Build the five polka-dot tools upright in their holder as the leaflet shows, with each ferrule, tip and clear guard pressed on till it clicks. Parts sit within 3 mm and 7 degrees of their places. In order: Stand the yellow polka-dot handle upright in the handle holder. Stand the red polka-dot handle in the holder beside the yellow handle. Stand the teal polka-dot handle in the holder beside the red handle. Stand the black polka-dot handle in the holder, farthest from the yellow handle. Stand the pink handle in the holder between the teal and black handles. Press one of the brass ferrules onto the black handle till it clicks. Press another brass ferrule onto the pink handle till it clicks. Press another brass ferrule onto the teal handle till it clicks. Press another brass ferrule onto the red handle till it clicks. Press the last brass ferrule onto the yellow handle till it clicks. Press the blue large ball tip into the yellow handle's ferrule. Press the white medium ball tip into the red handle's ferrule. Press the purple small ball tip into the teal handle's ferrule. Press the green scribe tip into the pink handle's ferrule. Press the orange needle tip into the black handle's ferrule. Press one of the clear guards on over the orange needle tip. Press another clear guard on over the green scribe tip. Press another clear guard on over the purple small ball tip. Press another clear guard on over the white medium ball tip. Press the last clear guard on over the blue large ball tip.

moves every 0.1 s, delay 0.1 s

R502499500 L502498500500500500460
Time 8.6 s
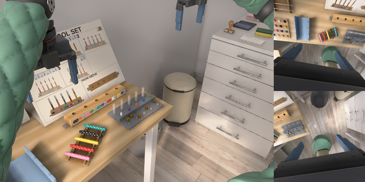C536 R547580466500600500576500565110e648579518 L445587371500600500576500565110e451586257

L502502502501501500460
L501507504501504499460
L501511505503508498460
L502512506504512498460
L503511506506515497465
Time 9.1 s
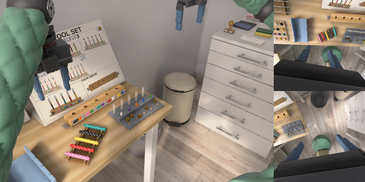C536 R547580467500600500576500565110e648579518 L445591373502600503581496558047e451587257

L503509506506516496500
L502507505506517496500
L503507505507518496500
L503506505507518496500
L503506504507518496500
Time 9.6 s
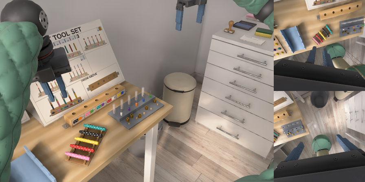C536 R547580466500600500576500565110e648579518 L446597376512599512594485530022e453590254

L503505504507517496500
L503506504507518496500
L503506503506518496500
L503506503506518496500
L504506504507517496500
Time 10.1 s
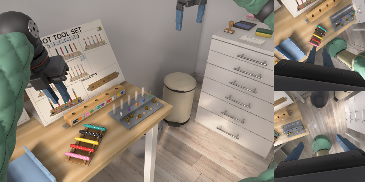C536 R547580466500600500576500565110e648579518 L446601378524596517597476496022e453592252

L503505504507517496500e498503504
L503505503507518496500
L503505503507518496500
L504506503506518496500
L503506503506518496500
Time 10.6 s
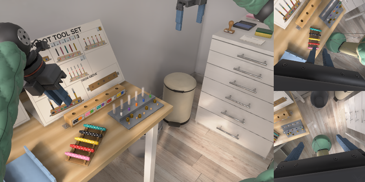C536 R547580466500600500576500565110e648579518 L447604379537591519588472463022e453594252

L503505503507517496500
L503505502507517496500
L504506502506518496500
L503505502506518496500
L503506503507518496500
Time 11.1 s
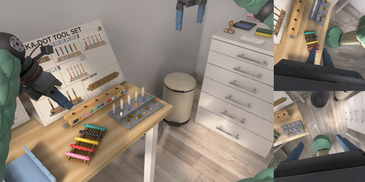C536 R547580466500600500576500565110e648579518 L448608381549586515569471434022e452597255

L503505502507518496500
L503506501506518496500e495507514
L503505502506518496500e495506514
L503505502507518496500
L502506502507518496500
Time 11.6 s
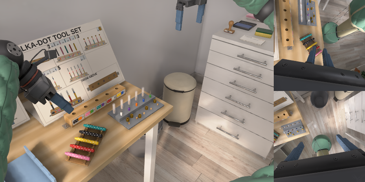C536 R547580466500600500576500565110e648579518 L449612382560580507542477412022e450599260

L502506501506518496500
L503506501506518496500
L503505501506517496500
L503505501507517497500
L502506501507518497500
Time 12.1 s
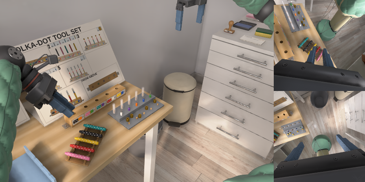C536 R547580466500600500576500565110e648579518 L450616383566575496510486402022e449604266

L502508501506518496500e495507520
L502510502506517496500e495500518
L502511502506516496500e495491515
L502516503505514497500e496495513
L502523506503510498500e497505514
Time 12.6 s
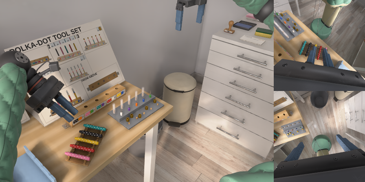C536 R547580466500600500576500565110e648579518 L450621384568571483479497402022e447604272

L504532507502505499500e498513513
L506538507e499514510
L506533504
L506523502500500501500
L504512500
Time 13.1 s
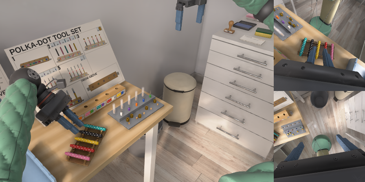C536 R547580466500600500576500565110e648579518 L452638386568570481473500404022e447607275

hold
L501499500
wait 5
L502497499
L502496499
hold
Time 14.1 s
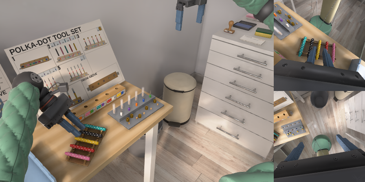C536 R547580466500600500576500565110e648579518 L453640386568571481472500404022e447608275

hold
hold
L504504500
L506509499
L508514498
L508516497
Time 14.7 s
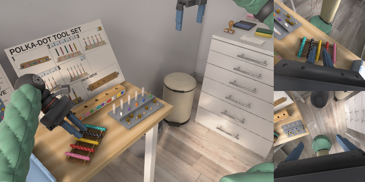C536 R547580466500600500576500565110e648579518 L454643386568571480472500404022e447609274

L507516498
L504513499
L502507500
L501502500
hold
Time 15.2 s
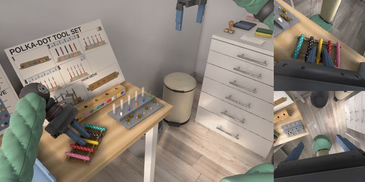C536 R547580466500600500576500565110e648579518 L456650385568571480472500404022e448611273

L501498500500500500477
L501498500
hold
hold
L502494500
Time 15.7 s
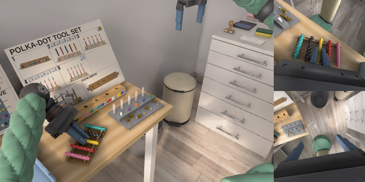C536 R547580466500600500576500565110e648579518 L456650385568571480472500404011e448612273

L502487500
L501482500
L501479500e498494505
L501474500501500502500
L500465500501500505500
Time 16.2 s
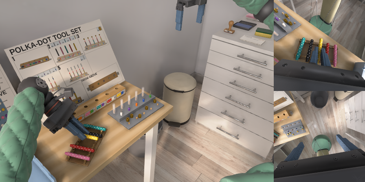C536 R547580466500600500576500565110e648579518 L456643386568571481473500404011e447610273

L500460501502499510500
L500458503503499514500
L501459508504500517500
L503467514504500518500
L505475521505500519500e494487519
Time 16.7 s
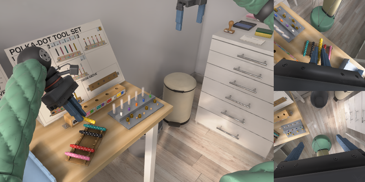C536 R547580466500600500576500565110e648579518 L455624388550585485473499404011e447603273

L507483525505499519500e494489523
L508486528505499518500
L509488530505499518500
R501499499 L510492531505500519500
L510493532505500519500e495494531
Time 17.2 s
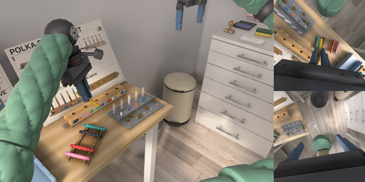C536 R547580466500600500576500565110e648579518 L459617402520598494475499403011e444597282

Re497503500 L510494532505499519500e496485529
L510495532505499519500e496482529
L509497530505500519500
L510497531504500519500
L510497532504499519500
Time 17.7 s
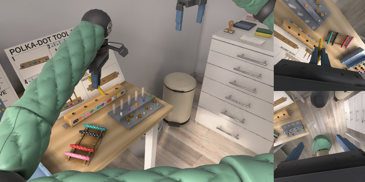C536 R547580466500600500576500565110e648580518 L463615418486599502476499403011e442591296

L510497532505499519500e500487537
Re499502500 L510497531505500519500e500480532
L510495531505500519500e502483537
L511495532505500518500e503484539
L511497533505499518500e505480541
